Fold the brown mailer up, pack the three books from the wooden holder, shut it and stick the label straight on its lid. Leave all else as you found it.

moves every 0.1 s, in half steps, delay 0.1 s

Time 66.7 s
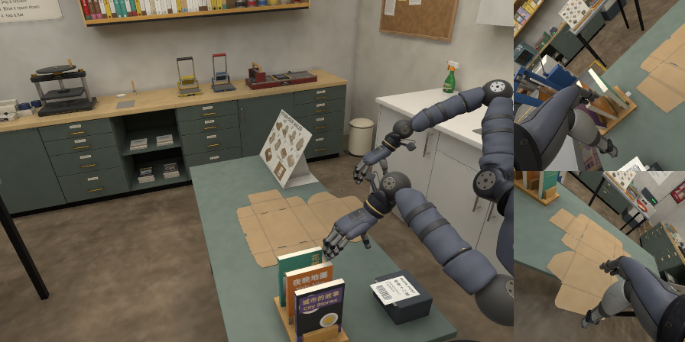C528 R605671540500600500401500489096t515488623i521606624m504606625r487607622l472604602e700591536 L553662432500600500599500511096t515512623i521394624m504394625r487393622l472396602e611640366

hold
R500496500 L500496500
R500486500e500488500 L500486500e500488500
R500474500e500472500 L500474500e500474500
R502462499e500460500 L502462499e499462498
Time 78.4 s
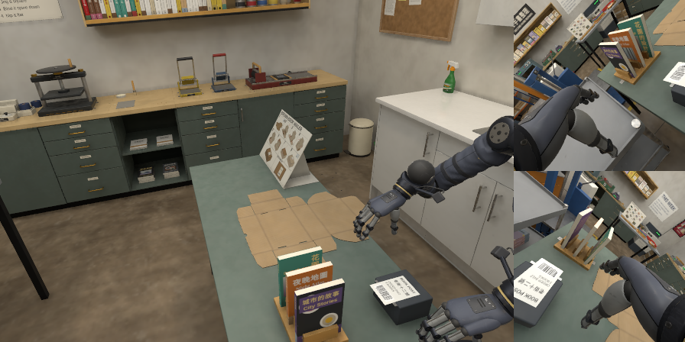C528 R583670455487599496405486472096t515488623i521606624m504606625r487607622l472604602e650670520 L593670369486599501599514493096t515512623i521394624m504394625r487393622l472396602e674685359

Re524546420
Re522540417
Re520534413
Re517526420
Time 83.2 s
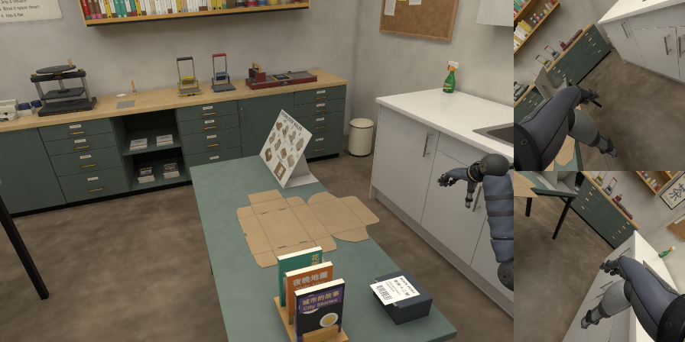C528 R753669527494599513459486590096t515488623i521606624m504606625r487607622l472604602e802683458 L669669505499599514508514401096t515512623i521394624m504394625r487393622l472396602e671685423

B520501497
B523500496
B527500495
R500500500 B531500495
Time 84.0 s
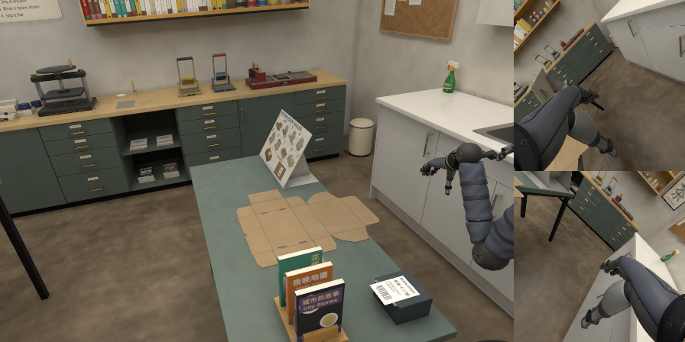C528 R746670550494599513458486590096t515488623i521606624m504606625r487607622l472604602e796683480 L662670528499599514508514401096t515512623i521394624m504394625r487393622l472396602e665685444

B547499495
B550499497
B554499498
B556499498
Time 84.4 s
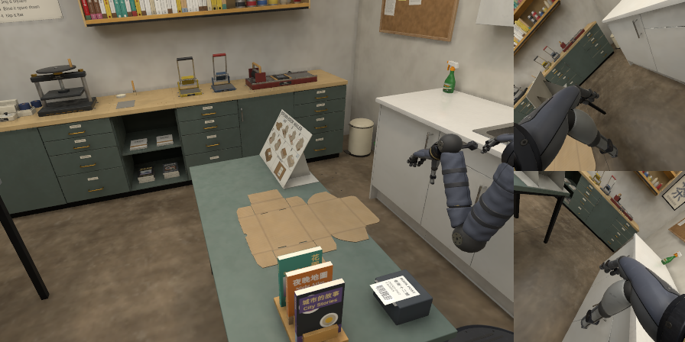C528 R742670570494599513459486590096t515488623i521606624m504606625r487607622l472604602e791683499 L657670548499599514508514401096t515512623i521394624m504394625r487393622l472396602e660685464

B558499499
B561499500
B564499500
B566499501
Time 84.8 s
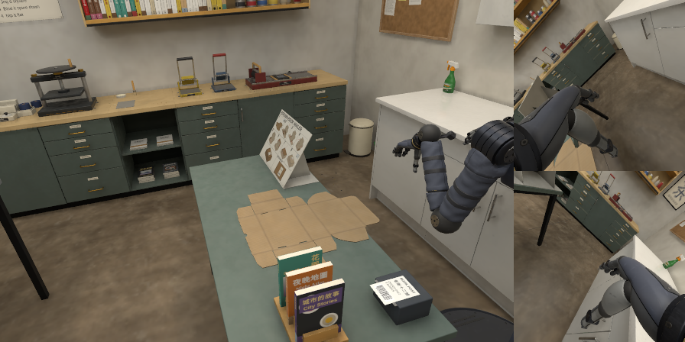C528 R736670595494599513459486590096t515488623i521606624m504606625r487607622l472604602e785683523 L651670573499599514508514401096t515512623i521394624m504394625r487393622l472396602e653685488

B567499502
B569500503
B571500503
B573500501
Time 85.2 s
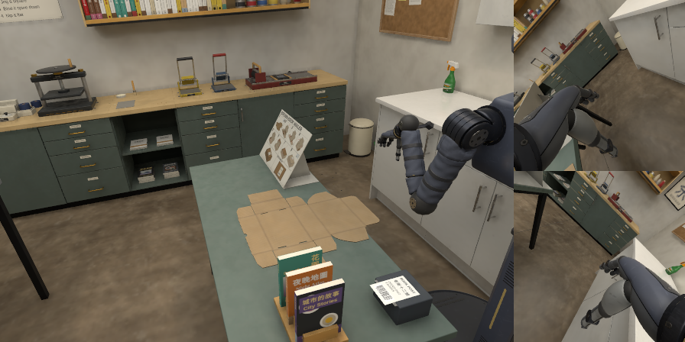C528 R728670623494599513459486590096t515488623i521606624m504606625r487607622l472604602e777683551 L643670601499599514508514401096t515512623i521394624m504394625r487393622l472396602e646685516

B574499500
B575500501
B575500503
B576500502
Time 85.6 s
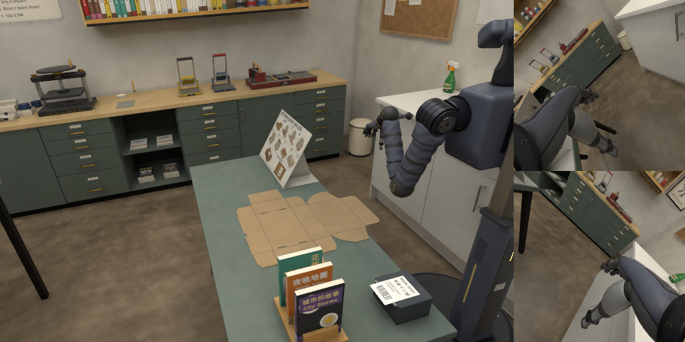C528 R719670654494599513458486590096t515488623i521606624m504606625r487607622l472604602e769683582 L635670632499599513508514401096t515512623i521394624m504394625r487393622l472396602e638685547

B577500501
B577500501
B577500501
B578500501
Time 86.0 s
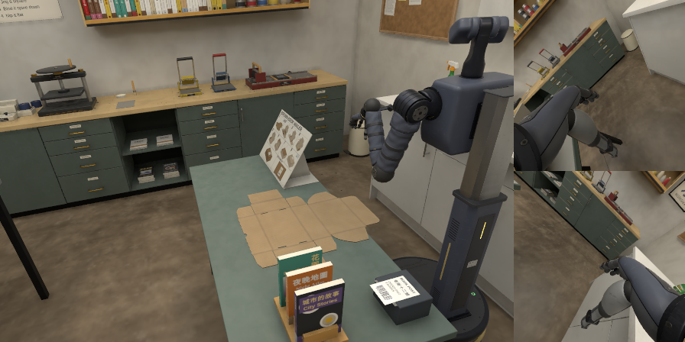C528 R711670686494599513458486590096t515488623i521606624m504606625r487607622l472604602e761683614 L626670664499599513508513401096t515512623i521394624m504394625r487393622l472396602e629685578

B578500501
B577500501
B576500501
B575500501
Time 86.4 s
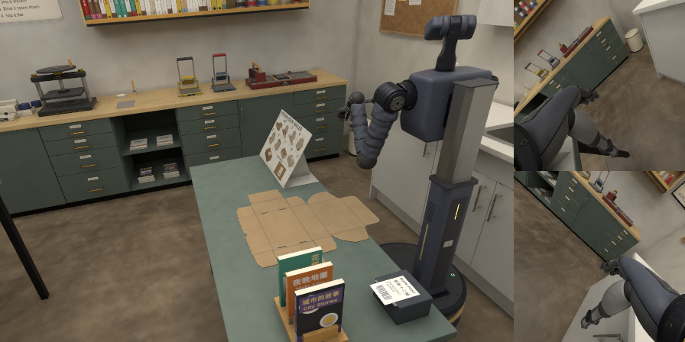C528 R702670719494599513458486590096t515488623i521606624m504606625r487607622l472604602e752683646 L617670696499599513509513401096t515512623i521394624m504394625r487393622l472396602e621685610

B574500501
B573500501
B571500501
B570500501
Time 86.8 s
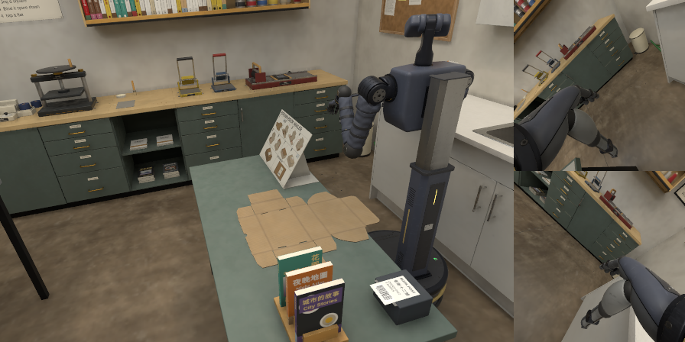C528 R693670749494599513458486590096t515488623i521606624m504606625r487607622l472604602e743683677 L609670726499599513509513401096t515512623i521394624m504394625r487393622l472396602e612685641

B568500501
B566500500
B564500500
B562500501
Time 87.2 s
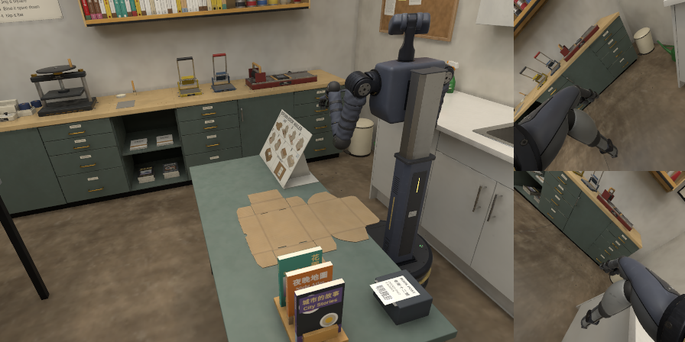C528 R685670777494599513458486590096t515488623i521606624m504606625r487607622l472604602e735683706 L601670754499599513509513401096t515512623i521394624m504394625r487393622l472396602e605685669

B560500501
B557500501
B555500500
B552500500
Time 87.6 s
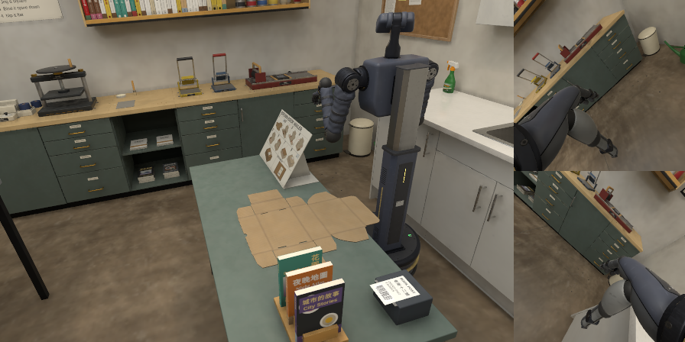C528 R678670802494599513457486589096t515488623i521606624m504606625r487607622l472604602e728683731 L594670778499599513509513401096t515512623i521394624m504394625r487393622l472396602e598685694

B548500500
B545500501
B542500501
B539500501
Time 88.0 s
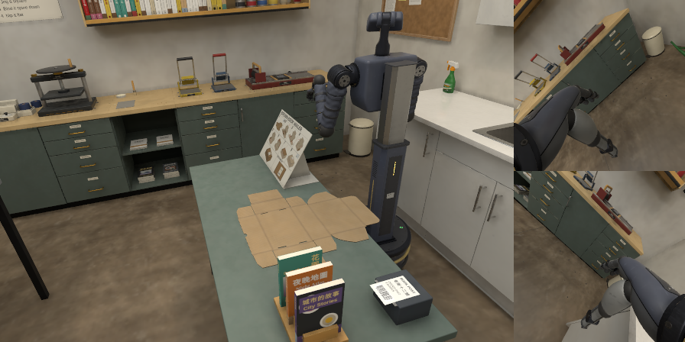C528 R673670821494599513457486589096t515488623i521606624m504606625r487607622l472604602e723683751 L588670798499599513509513401096t515512623i521394624m504394625r487393622l472396602e592685714

B536500500
B532500500
B528500500
B525500500
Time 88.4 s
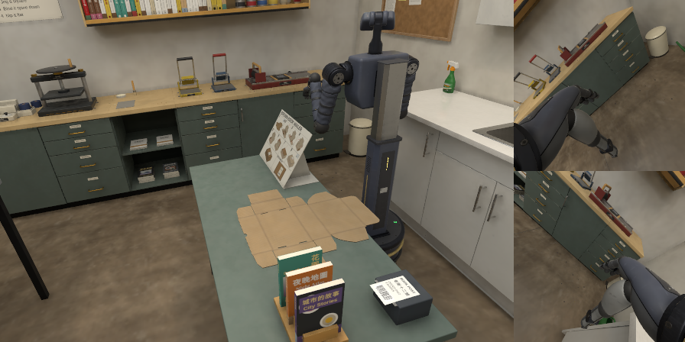C528 R668670836494599512457486589096t515488623i521606624m504606625r487607622l472604602e718683767 L584670812499599513510513401096t515512623i521394624m504394625r487393622l472396602e588685729

B522500500
B518500500
B513500500
B509500500
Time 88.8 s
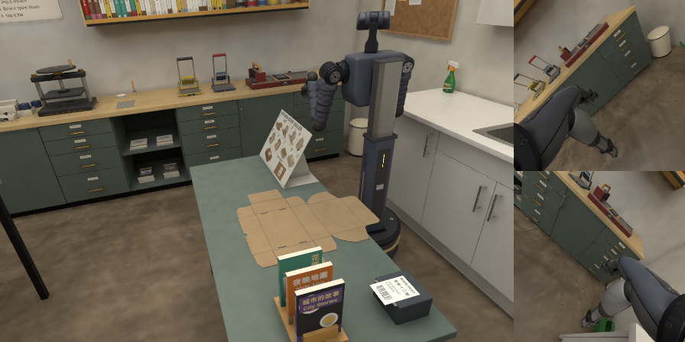C528 R666670844494599513457486589096t515488623i521606624m504606625r487607622l472604602e716683776 L582670821499599513510513401096t515512623i521394624m504394625r487393622l472396602e585685739

B506500500
hold
B503500502
B506500505
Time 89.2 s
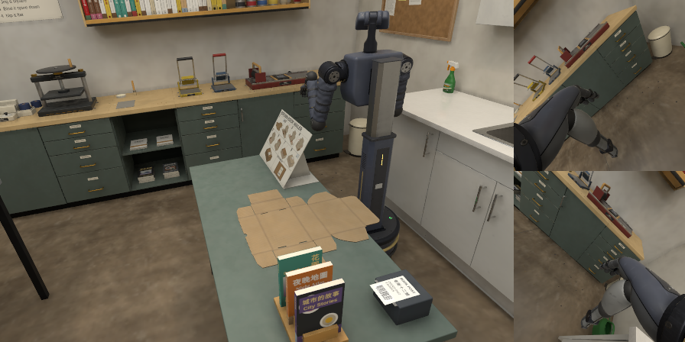C528 R665670846494599513457486589096t515488623i521606624m504606625r487607622l472604602e715683779 L581670823499599513510513401096t515512623i521394624m504394625r487393622l472396602e584685741

B510500509
B515500512
B520500515
B524500519
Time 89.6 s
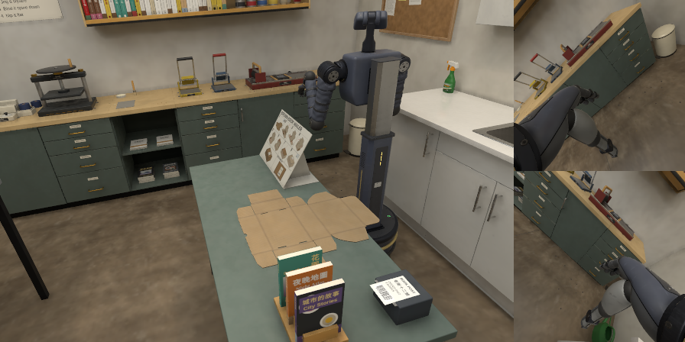C528 R661669851493599513455486588096t515488623i521606624m504606625r487607622l472604602e713683784 L577669825498599514512514402096t515512623i521394624m504394625r487393622l472396602e583685744

B527500522
R498500501 L497500499 B531501525
B536501529
B540501530
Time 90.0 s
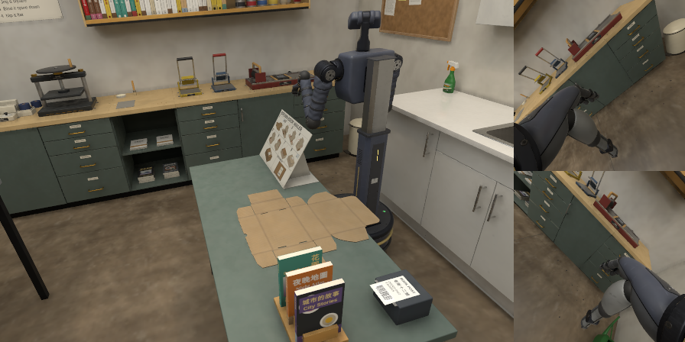C528 R648669863493599512449486585096t515488623i521606624m504606625r487607622l472604602e705683798 L566669831497599513519514403096t515512623i521394624m504394625r487393622l472396602e578685750

R497502502 B543501532
B547501536
B550502539
B553502542
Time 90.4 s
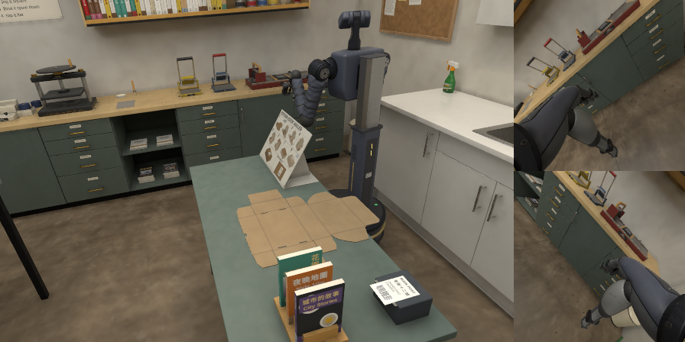C528 R628670880491599511441486579096t515488623i521606624m504606625r487607622l472604602e692684820 L550669840496599513529514405096t515512623i521394624m504394625r487393622l472396602e570685760

B556502543
B560502545
B562503548
B564503550
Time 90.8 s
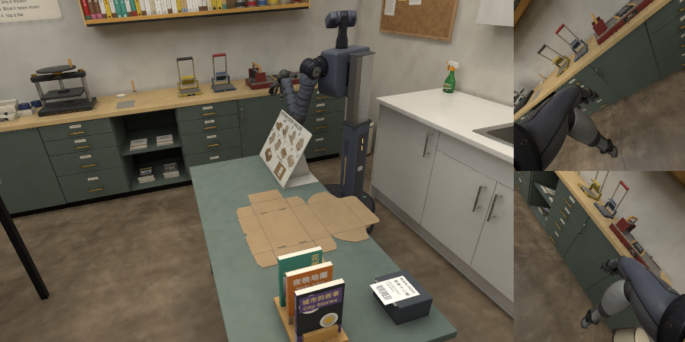C528 R599670898490599510431486571096t515488623i521606624m504606625r487607622l472604602e671683847 L527669848494599512541514410096t515512623i521394624m504394625r487393622l472396602e558685771

R497500499 B567503550
B569503551
B571504554
B572504556
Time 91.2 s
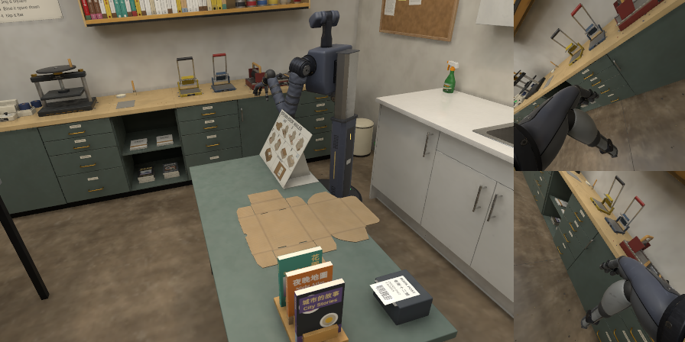C528 R562670915489599508421486559096t515488623i521606624m504606625r487607622l472604602e641683875 L498670854492599511554514417096t515512623i521394624m504394625r487393622l472396602e541685783

B574504555
B575504556
B575504557
B576504558
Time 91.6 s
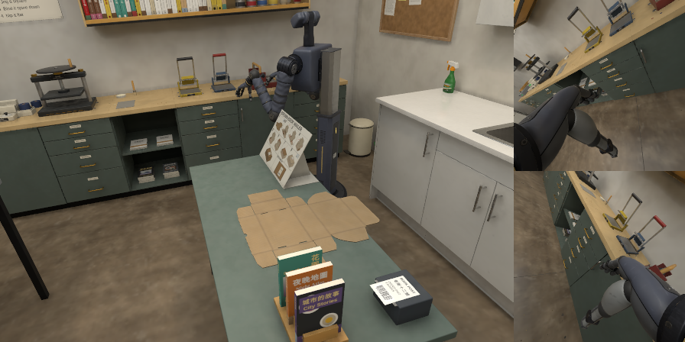C528 R519670926487599506412486545096t515488623i521606624m504606625r487607622l472604602e605683900 L467670855491599510568514428096t515512623i521394624m504394625r487393622l472396602e522685792

B577504558
B577505558
B576505558
B576504557
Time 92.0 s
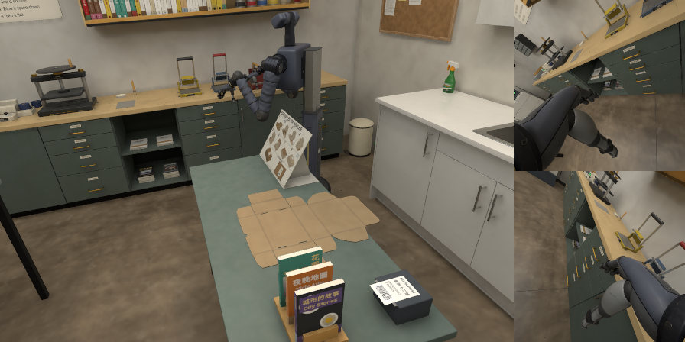C528 R473670929487599504405486528096t515488623i521606624m504606625r487607622l472604602e562683919 L434670851489599508580513441096t515512623i521394624m504394625r487393622l472396602e500685798

L501500497 B576504556
B575504557
B574504556
B572504554
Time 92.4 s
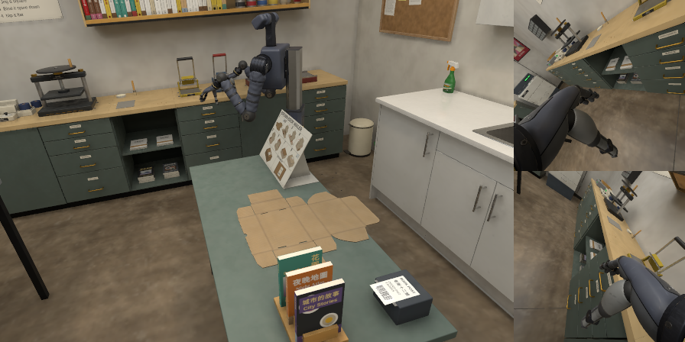C528 R429670925486599501402486512096t515488623i521606624m504606625r487607622l472604602e518683930 L404670842488599506588513455096t515512623i521394624m504394625r487393622l472396602e477685801

B571504554
B569504552
B567504550
B565504548
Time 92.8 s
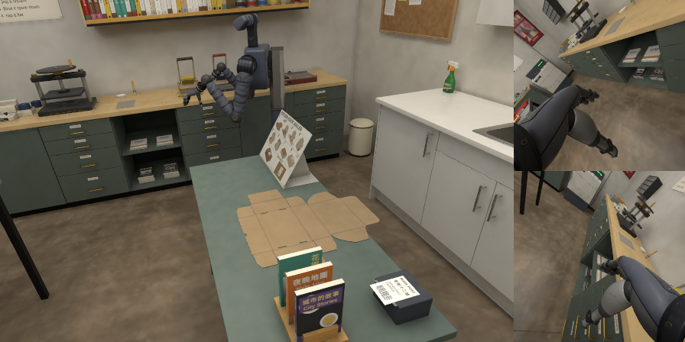C528 R388670914486599499401486495096t515488623i521606624m504606625r487607622l472604602e475683934 L377670828487599504595513470096t515512623i521394624m504394625r487393622l472396602e456685799

B563503546
B560503544
B557503543
B553503540
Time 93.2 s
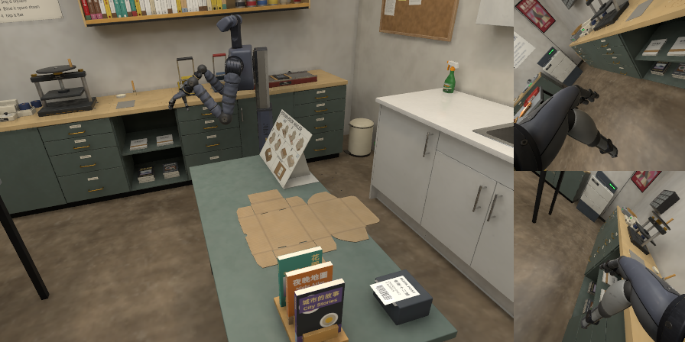C528 R354670899486599497403486481096t515488623i521606624m504606625r487607622l472604602e436683931 L355670812487599502598513484096t515512623i521394624m504394625r487393622l472396602e437685795

B550503537
B547502534
B544502530
B540502527
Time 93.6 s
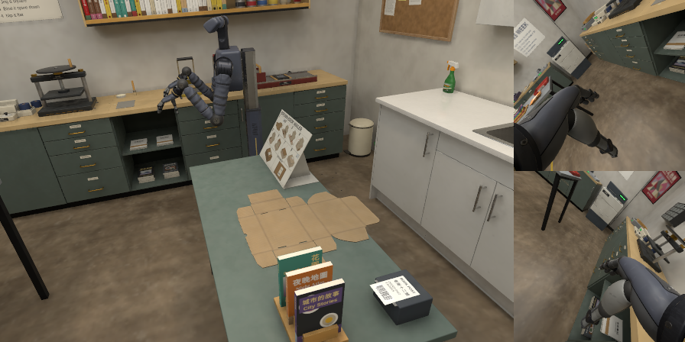C528 R329670884487599496406486470096t515488623i521606624m504606625r487607622l472604602e406683925 L340670797487599500599513496096t515512623i521394624m504394625r487393622l472396602e423685790

B537502525
R503498501 B533501521
B528501517
R502498503 L502498503 B524501514
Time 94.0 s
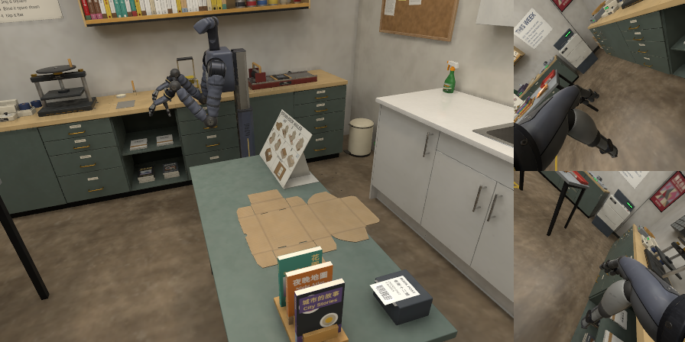C528 R311670871487599495408486462096t515488623i521606624m504606625r487607622l472604602e384683917 L330670785487599499599513504096t515512623i521394624m504394625r487393622l472396602e413685785

L502498503 B520501512
B516500508
B512500506
B507500505
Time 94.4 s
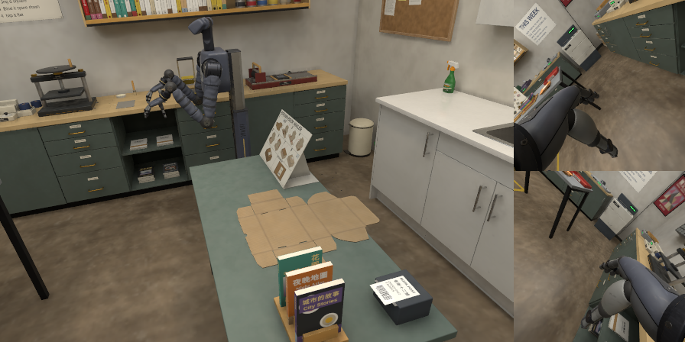C528 R303670865487599494410486459096t515488623i521606624m504606625r487607622l472604602e372683913 L325670780487599499599513508096t515512623i521394624m504394625r487393622l472396602e407685782

B503500504
B502500504
B505500506
B510500509
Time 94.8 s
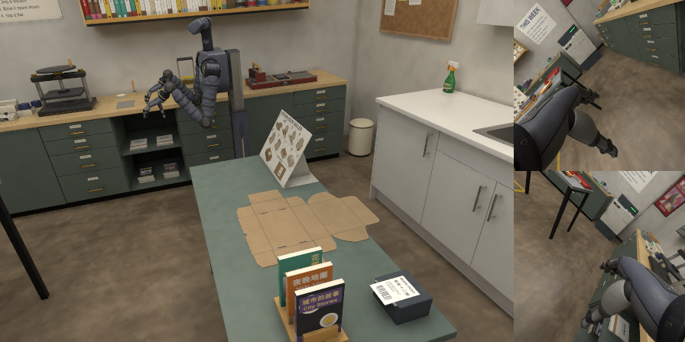C528 R302669863487599494410486458096t515488623i521606624m504606625r487607622l472604602e370683912 L324669779486599499599514508096t515512623i521394624m504394625r487393622l472396602e405685781

R496502498 B515501511
B519501513
B523501514
B527501516
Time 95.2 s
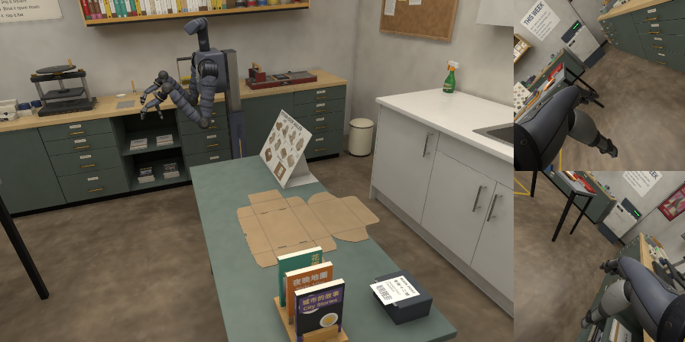C528 R294670855488599493412486454096t515488623i521606624m504606625r487607622l472604602e362683908 L321670772487599498598514513096t515512623i521394624m504394625r487393622l472396602e403685779

B531501520
B535501522
R498502497 B539501525
B543501528
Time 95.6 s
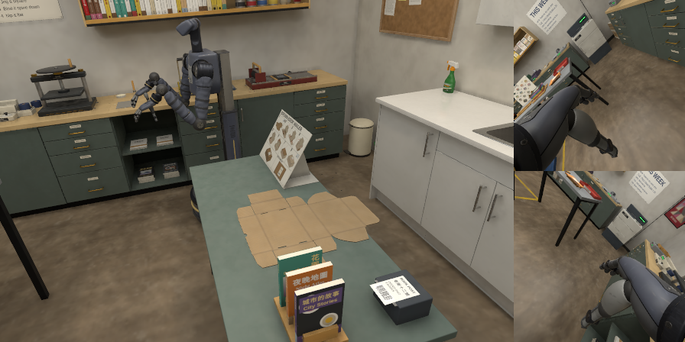C528 R281670841488599492416486448096t515488623i521606624m504606625r487607622l472604602e345683900 L314670760487599497597514520096t515512623i521394624m504394625r487393622l472396602e395685773

B546501532
B549501535
L501500497 B553501538
B556502541
